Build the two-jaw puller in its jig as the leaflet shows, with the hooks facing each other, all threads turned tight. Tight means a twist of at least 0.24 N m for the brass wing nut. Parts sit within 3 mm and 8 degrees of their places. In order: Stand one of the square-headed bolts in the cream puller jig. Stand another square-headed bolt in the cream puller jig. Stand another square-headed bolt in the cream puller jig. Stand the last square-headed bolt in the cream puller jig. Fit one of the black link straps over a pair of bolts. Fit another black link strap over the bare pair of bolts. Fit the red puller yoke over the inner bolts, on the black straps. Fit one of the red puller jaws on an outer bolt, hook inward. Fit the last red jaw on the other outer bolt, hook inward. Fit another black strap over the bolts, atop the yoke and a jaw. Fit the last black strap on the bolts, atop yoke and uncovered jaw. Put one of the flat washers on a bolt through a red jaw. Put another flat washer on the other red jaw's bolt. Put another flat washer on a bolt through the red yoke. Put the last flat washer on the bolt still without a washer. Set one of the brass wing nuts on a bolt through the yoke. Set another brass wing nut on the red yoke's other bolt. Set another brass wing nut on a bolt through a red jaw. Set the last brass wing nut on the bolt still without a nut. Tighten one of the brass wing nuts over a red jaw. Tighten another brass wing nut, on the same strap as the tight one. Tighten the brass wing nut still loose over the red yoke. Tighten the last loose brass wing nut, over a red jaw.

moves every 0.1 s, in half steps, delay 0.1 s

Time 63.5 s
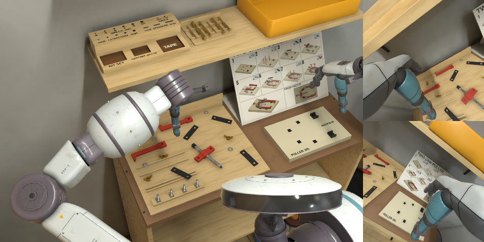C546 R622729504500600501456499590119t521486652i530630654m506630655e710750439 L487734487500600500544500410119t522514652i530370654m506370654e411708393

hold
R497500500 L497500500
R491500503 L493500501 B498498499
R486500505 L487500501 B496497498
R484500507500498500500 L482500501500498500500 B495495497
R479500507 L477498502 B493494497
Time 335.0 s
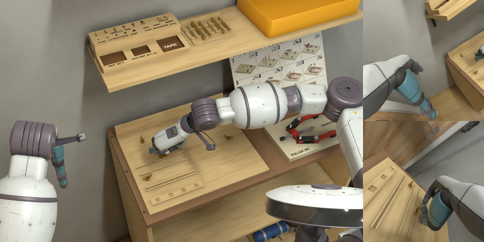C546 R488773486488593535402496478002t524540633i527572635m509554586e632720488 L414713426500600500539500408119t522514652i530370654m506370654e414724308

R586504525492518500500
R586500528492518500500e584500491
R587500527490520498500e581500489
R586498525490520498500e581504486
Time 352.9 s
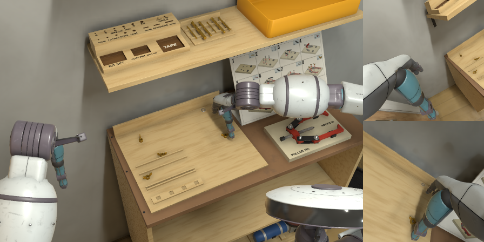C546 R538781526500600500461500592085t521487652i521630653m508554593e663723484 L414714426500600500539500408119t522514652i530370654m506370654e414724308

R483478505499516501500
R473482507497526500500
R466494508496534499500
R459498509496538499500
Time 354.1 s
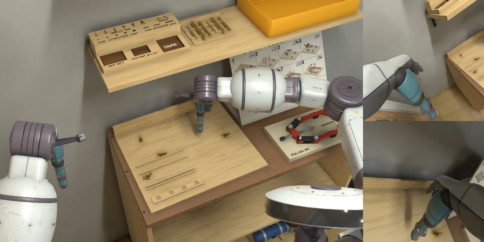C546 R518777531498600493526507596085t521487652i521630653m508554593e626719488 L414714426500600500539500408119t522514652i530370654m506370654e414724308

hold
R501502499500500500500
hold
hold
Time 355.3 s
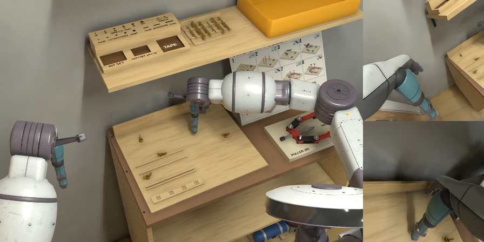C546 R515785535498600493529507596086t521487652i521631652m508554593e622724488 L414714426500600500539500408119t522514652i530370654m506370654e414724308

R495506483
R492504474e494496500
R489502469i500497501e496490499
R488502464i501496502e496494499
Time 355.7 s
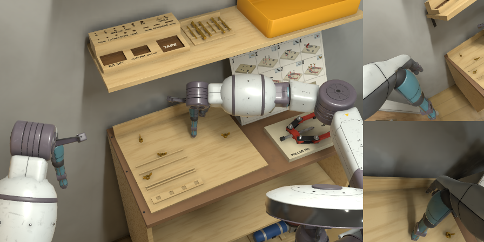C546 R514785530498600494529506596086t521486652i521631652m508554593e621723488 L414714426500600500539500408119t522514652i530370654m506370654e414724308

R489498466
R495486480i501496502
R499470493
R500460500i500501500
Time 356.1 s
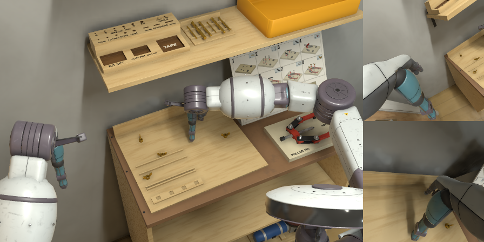C546 R513781526498600493529507596084t521486652i522627654m508554593e621721488 L414714426500600500539500408119t522514652i530370654m506370654e414724308

R500460500i499502499
R500476500
R500492500
Ri500504499
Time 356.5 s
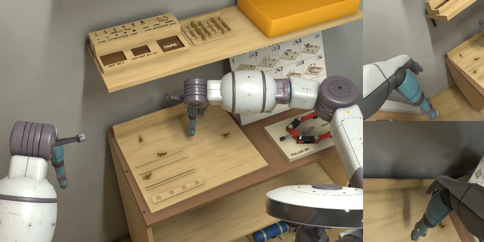C546 R513777526498600493529507596083t521486652i521625654m508554593e621719488 L414714426500600500539500408119t522514652i530370654m506370654e414724308

hold
Rt500502501i500497501
R503500503501504499500t500505501i500491501
R506502509501506499500t500508501i500490501
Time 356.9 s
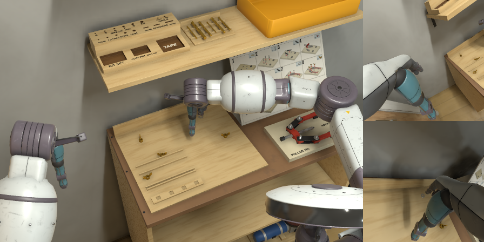C546 R513777526498600494530507595078t521489652i522621655m508554593e620719488 L414714426500600500539500408119t522514652i530370654m506370654e414724308

R505504511500506500500t500510501i500491500
R507504510500506500500t500511501i500492500
R506502509503508500500t500509500i500490500
R506502509503508500500i500490500
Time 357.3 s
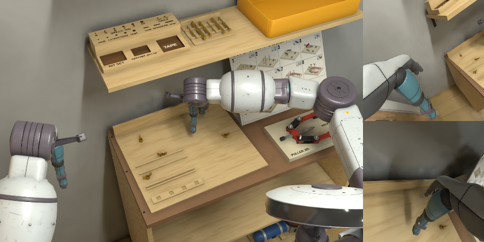C546 R514777529498600495535506593059t522502654i522609655m508554593e620720488 L414714426500600500539500408119t522514652i530370654m506370654e414724308

R506502509501506499500t500502498i500489494
R507502510501506499500t500504500i501490489e494496500
R507502510501506499500t500508500i502490484e496490499
R506502509501506499500t500509499i503491486e499494499
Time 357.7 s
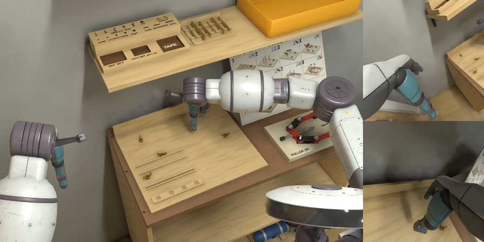C546 R516778530498600495539505592049t521506653i523596644m508554593e620719488 L414714426500600500539500408119t522514652i530370654m506370654e414725308

R506500509501506499500t500510493i502491492e497502500
R507504507501508499500t502511485i502491497e500506500
R504502510500508500500t502511481i500497499e499498499
R504502510501506499500t502510486i501497499e499498499
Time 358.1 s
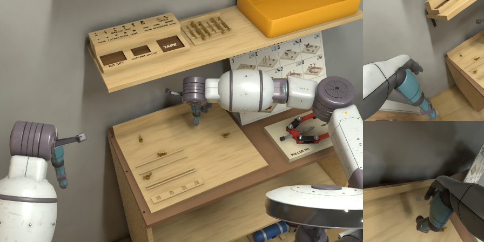C546 R517778532498600496544504590028t524521640i525586635m508554593e619719488 L414714426500600500539500408119t522514652i530370654m506370654e414724308

R506506509501506499500t501509494i500498500
R506504509501506499500t500501502i500499500
R507502510501506499500t500498502i500498499m500500497
R507502510501506499500t500497499i500499500m500501500
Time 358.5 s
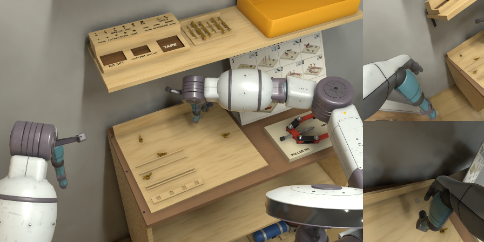C546 R518779535499600497549503587023t524526636i526584634m508554592e618720488 L414714426500600500539500408119t522514652i530370654m506370654e414724308

R506502509503508500500t500502497
R506502509503508500500t500507498i500501501m500500501
R506504509501506499500t500503499i500499500
R507502510501506499500i500501500
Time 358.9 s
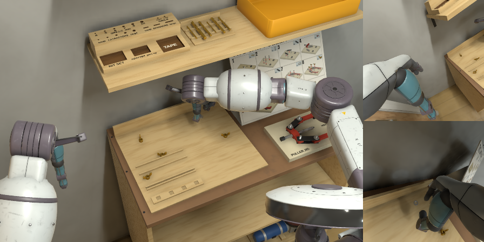C546 R520779537499600499553502585019t524530633i526584635m508554593e617720488 L414714426500600500539500408119t522514652i530370654m506370654e414724308

R507502510501506499500t500502500
R506502509500506500500t500501500i500499500
R506502509500506500500i500499500
R506502509501508499500
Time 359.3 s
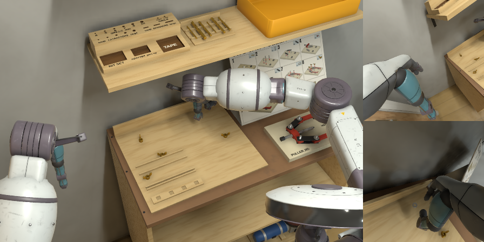C546 R521780539500600499557501582018t524531633i526583635m508554592e617721488 L414714426500600500539500408119t522514652i530370654m506370654e414724308

R507502510501508499500t500501500i500501500
R506502509501506499500
hold
R501500501
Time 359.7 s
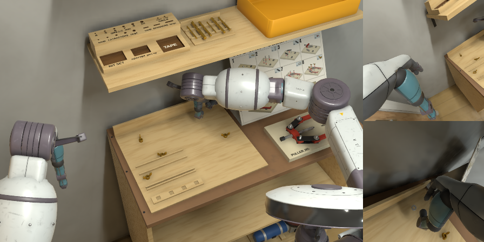C546 R522780540500600500560500580017t524532633i526584635m508554592e616721488 L414714426500600500539500408119t522514652i530370654m506370654e414724308

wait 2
R490520507
R481538512501500501500e480516500
R483546511e483518500
R489540505e487520501
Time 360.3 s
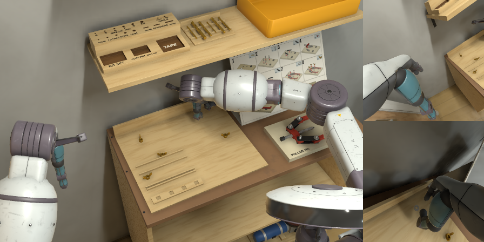C546 R520785542500600500560500580017t524532633i526584635m508554592e613724488 L414714426500600500539500408119t522514652i530370654m506370654e414724308

R497532503e493516501
R501522501
hold
R500508500
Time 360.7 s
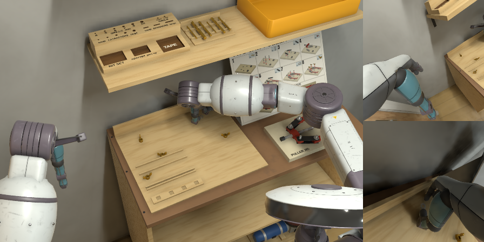C546 R519790543500600501560500580017t524532633i526583634m508554592e612726488 L414714426500600500539500408119t522514652i530370654m506370654e414724308

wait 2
Rt500502500i500500501
Rt500505500i500497501
hold
Ri500496501
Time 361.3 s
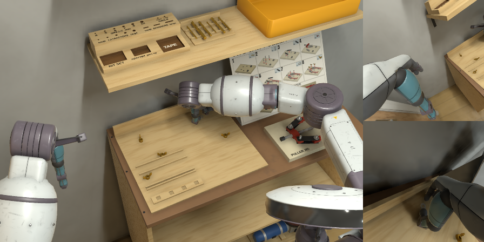C546 R519791543499600501560500580012t524536633i526582634m508554592e612726488 L414714426500600500539500408119t522514652i530370654m506370654e414724308

Rt500502500i500496501
hold
Rt500502500i500496501
Rt500502500i500496501
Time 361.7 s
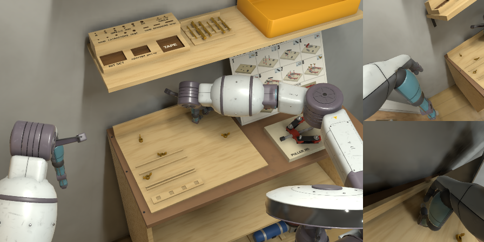C546 R519791543499600501560500580008t524538633i526578634m508554592e612726488 L414714426500600500539500408119t522514652i530370654m506370654e414724308

Rt500502500
Rt500503500i500496501
Rt500503500
Rt500504500i500496501
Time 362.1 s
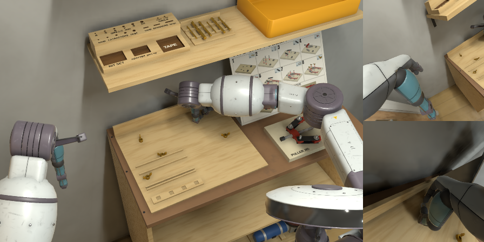C546 R519790543499600501560500580003t524540633i527573634m508554592e612726488 L414714426500600500539500408119t522514652i530370654m506370654e414724308

Rt500499500i500501501
Rt500501499i500499500m500500498
Rm500500496
R499502499t500502499i500498500
R499494499m500500496
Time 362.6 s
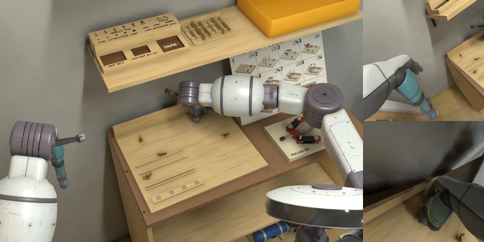C546 R519790543499600501560500580003t524540633i527573635m508554589e612726488 L414714426500600500539500408119t522514652i530370654m506370654e414724308

R499488499m500500496
R500480500
R500472500
R501468501
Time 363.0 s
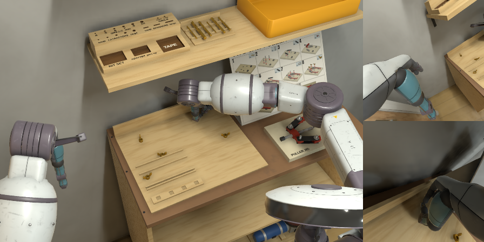C546 R519786543500600500560500580003t524540633i527573635m509554585e612725488 L414714426500600500539500408119t522514652i530370654m506370654e414724308

R500480500
R500494500
hold
hold
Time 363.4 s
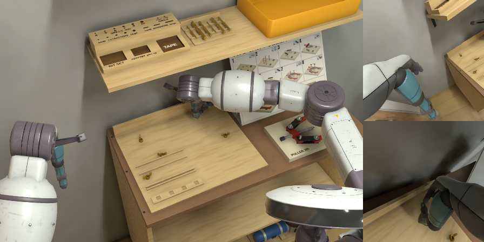C546 R519784543500600500560500580003t524540633i527573635m509554585e612723487 L414714426500600500539500408119t522514652i530370654m506370654e414724308

R500478500
R501456496e500472497
R510446482500494500500
R520454464500486500500
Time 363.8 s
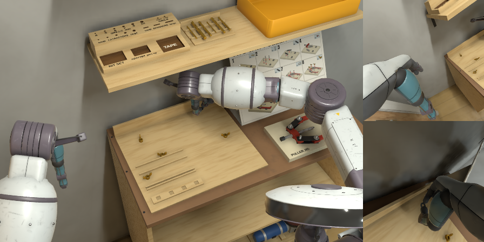C546 R519777541500600500559500581003t524540633i527573635m509554585e614719487 L414714426500600500539500408119t522514652i530370654m506370654e414724308

R532472444500480500500
R542490429499476499500e576486501 Le500502500
R544500421497474500500e581488500
R544500421497472500500e576494498
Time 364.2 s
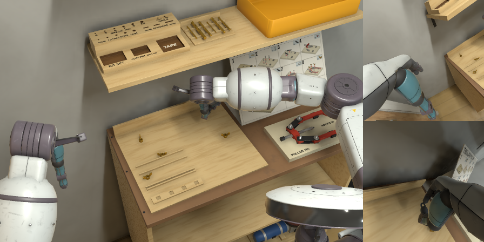C546 R528773527500600501544499590003t524540633i527573635m509554585e630716488 L414714426500600500539500408119t522514652i530370654m506370654e414724308

R544500421497472500500e575496497
R547500422497472500500e576496493
R553498429497472500500e582498490
R562500437497470500500e589504486
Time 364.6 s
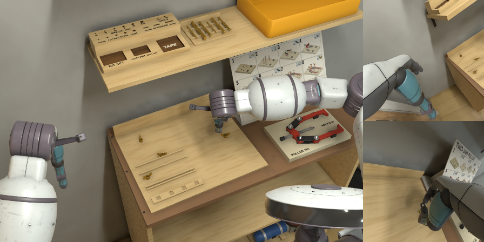C546 R538773510500600501524499597003t524540633i527573635m509554585e647715486 L414714426500600500539500408119t522514652i530370654m506370654e414724308

R572502450497468500500e602504479
R581502463497468500500
R587498480497470500500
R591498493497470500500
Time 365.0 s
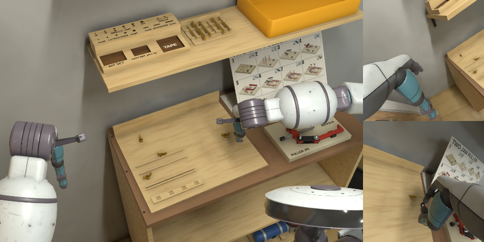C546 R554773502500600501501499600003t524540633i527573635m509554585e670717480 L414714426500600500539500408119t522514652i530370654m506370654e414725309

R592500500497472500500e622518448
R590502504497472500500e618516441
R590500507499472501500e616518433
R592502506499474501500
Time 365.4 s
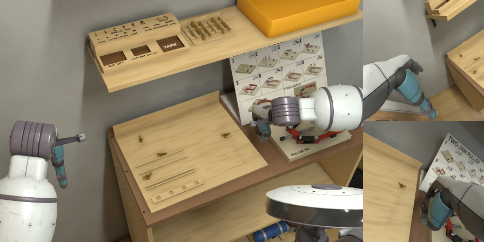C546 R574773503500600500479500598003t524540633i527573635m509554585e696721468 L414714426500600500539500408119t522514652i530370654m506370654e414724308

R592500506500474500500
R590500507500472500500
R590500507499472501500
R589500506499474501500
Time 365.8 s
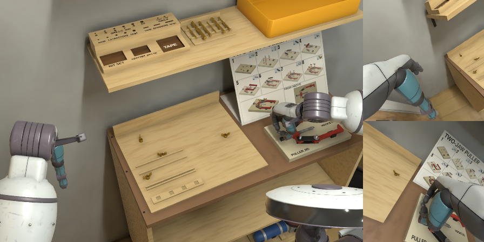C546 R596773504500600500457500590003t524540633i527573635m509554585e717727451 L414714426500600500539500408119t522514652i530370654m506370654e414724308

R581500506499476501500
R568504504499480499500
R547514502499486499500
R524524502
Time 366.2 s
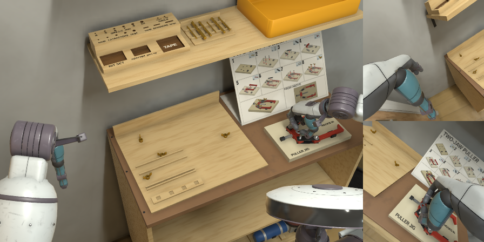C546 R609775505500600500446500584003t524540633i527573635m509554585e728732437 L414714426500600500539500408119t522514652i530370654m506370654e414724308

R510520502499498501500
hold
hold
hold
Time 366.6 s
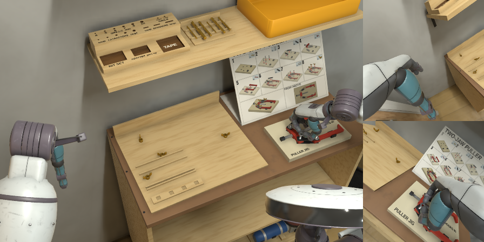C546 R609777505500600500445500584003t524540633i527573635m509554585e729733436 L414714426500600500539500408119t522514652i530370654m506370654e414724308

R501508501
R501516501
R501518501
R500514500501500499500
R500510500
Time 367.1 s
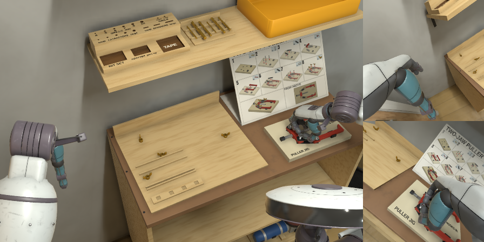C546 R610780505500600500446500584003t524540633i527573635m509554585e729733436 L414714426500600500539500408119t522514652i530370654m506370654e414724308

hold
hold
hold
R501506499
R501512499
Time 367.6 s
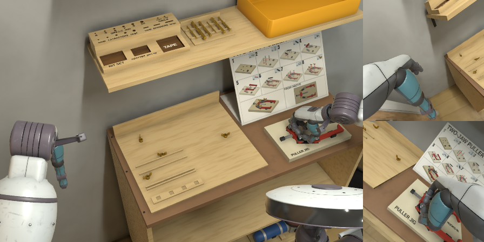C546 R610781505500600500446500584003t524540633i527573635m509554585e729733436 L414714426500600500539500408119t522514652i530370654m506370654e414724308

R500510500
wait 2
R500500500
Rt500501500
Ri500499500
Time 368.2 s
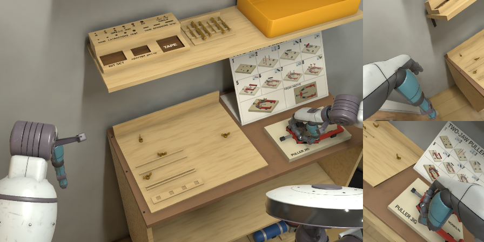C546 R610782505500600500446500584003t524540633i527573635m509554585e729734436 L414714426500600500539500408119t522514652i530370654m506370654e414724308

Rt500499500i500501500
hold
Rt500498500i500502500
Rt500496500i499505500m500500503
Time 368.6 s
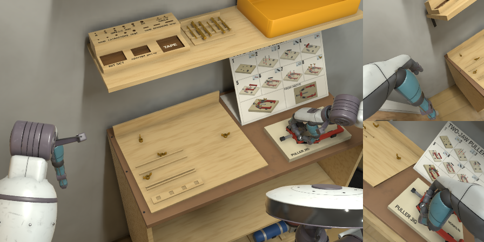C546 R610782505500600500446500584004t524540633i527574635m509554585e729734436 L414714426500600500539500408119t522514652i530370654m506370654e414724308

Ri499506500m500500505
Rt500498500m500500506
Ri500502500
Rm500500503
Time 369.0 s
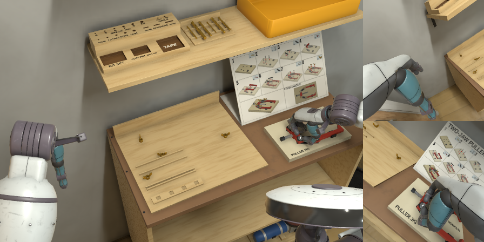C546 R610782505500600500446500584010t524537633i526580635m509554591e729734436 L414714426500600500539500408119t522514652i530370654m506370654e414724308

R500498500
R500486500
R500472500
R500458500
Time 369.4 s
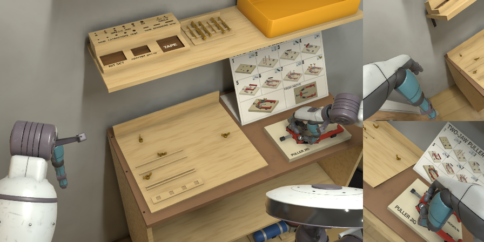C546 R610779505500600500446500584010t524536633i526580635m509554593e729733436 L414714426500600500539500408119t522514652i530370654m506370654e414724308

R500454500
R500470500
hold
hold
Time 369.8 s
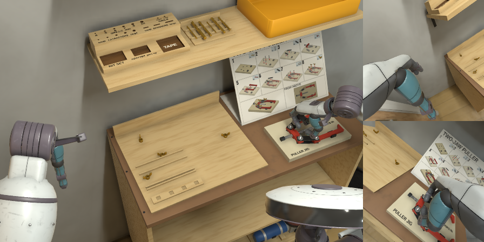C546 R610773505500600500445500584010t524536633i526580635m509554593e729732436 L414714426500600500539500408119t522514652i530370654m506370654e414724308

hold
hold
R474496505500504500500t500501500i500498500e483486522 Le501500501
R447494512500508500500i500499500
R422496517500512500500t500502499i500498499m500500498
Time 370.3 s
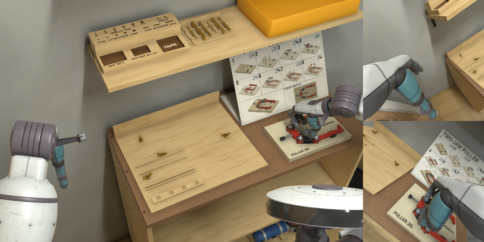C546 R605772506500600500448500585009t524537633i526579635m509554593e725730441 L414713426500600500539500408119t522514652i530370654m506370654e414724308

R406502518500516500500t500501500i500499500m500500501
R398502521500516500500t500499500m500500501e415472588
R398500521501516499500t500501500i500498500m500500499e410470585
R398498518503516500500m500500496e405472578
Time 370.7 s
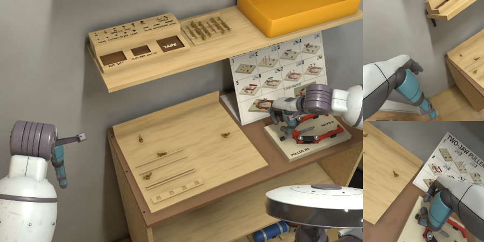C546 R581772511500600499460501592008t524538633i526577635m509554592e707724460 L414714426500600500539500408119t522514652i530370654m506370654e414724308

R398500518501516501500t500502500m500500501
R398500521500516500500i500499500m500500501
R398502521501516499500t500501500i500498500m500500499
R399502520503516500500t500499500i500500501m500500501e393482553
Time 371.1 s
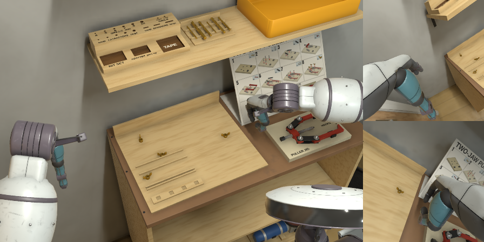C546 R562772515500600499470501595006t524539633i526576635m509554592e685721475 L414714426500600500539500408119t522514652i530370654m506370654e414724308

R408506517503514500500t500502500i500498500m500500499e400484544
R439520512503510500500t500501501i500501500m500500502e433496529
R472536505
R494528503
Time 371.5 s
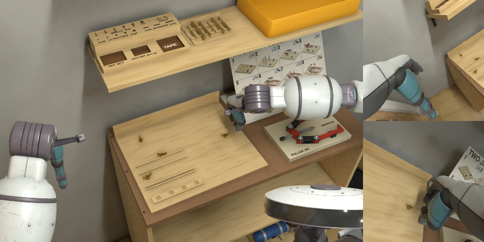C546 R547776517501600500477500597005t524540633i527576635m509554592e669720481 L413714426500600500539500408119t522514652i530370654m506370654e414724308

hold
hold
hold
R490520496
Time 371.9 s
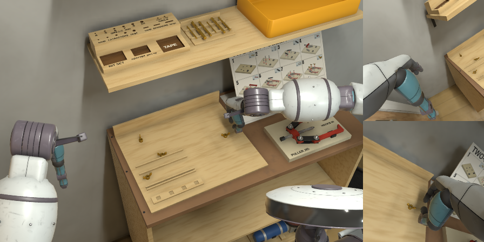C546 R547778518500600501477499597005t524540634i526576635m509554593e669720481 L414714426500600500539500408119t522514652i530370654m506370654e414724308

R483540494500498500500
R485548496
R493540498e493516504
R499530499e499508501
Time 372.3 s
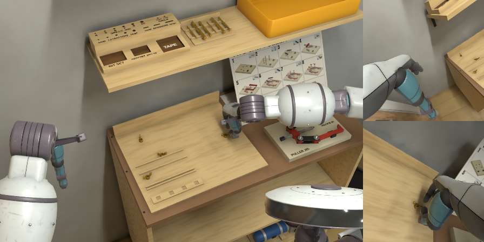C546 R545786517500600500476500597005t524540634i526576635m509554593e667724483 L414714426500600500539500408119t522514652i530370654m506370654e414724308

R499520499
hold
R500504500
hold
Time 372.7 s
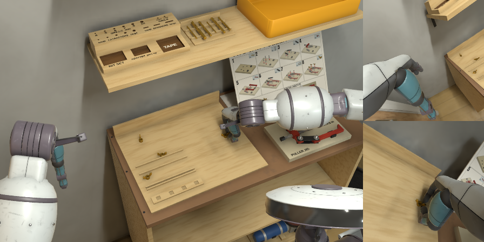C546 R545789517500600500476500597005t524540634i526576635m509554593e667725483 L414714426500600500539500408119t522514652i530370654m506370654e414724308

hold
Rt500502500i500498500
Rt500505500i500495500
hold
Rt500504500i501495500
Rt500503500i501495500
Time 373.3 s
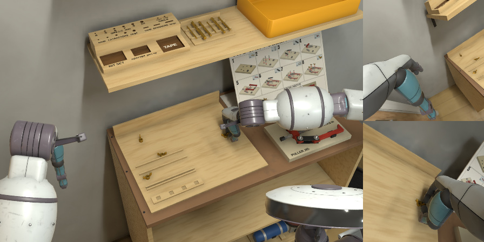C546 R545789517500600500476500597000t524544634i527572635m509554593e667725483 L414714426500600500539500408119t522514652i530370654m506370654e414724308

Rt500503500i501495500
Rt500504500i500495500
Rt500500499i500499499
Rt500501498i500498498m500500499
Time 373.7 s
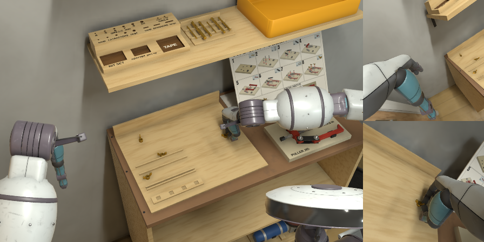C546 R545789517500600500476500597000t524547634i527567636m509554593e667725483 L414714426500600500539500408119t522514652i530370654m506370654e414724308

Rt501503497i501496497m500500496
Rt501505497
R500494500m500500496
R500488500i501496498m500500496
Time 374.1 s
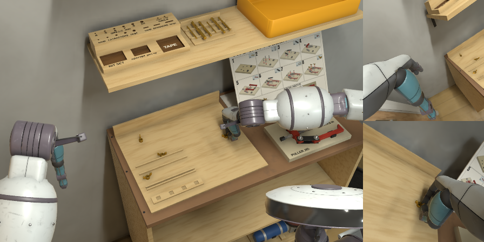C546 R545789517500600500476500597000t524547632i528567635m509554589e667725483 L414714426500600500539500408119t522514652i530370654m506370654e414724308

R500480500m500500496
R500476500m500500496
R500472500m500500496
R500472500
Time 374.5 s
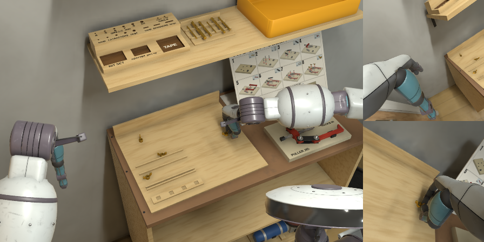C546 R545784517500600501476499597000t524547632i528566635m509554583e667723483 L414714426500600500539500408119t522514652i530370654m506370654e414724308

R500482500m500500496
hold
hold
R501474501m500502498e503482497
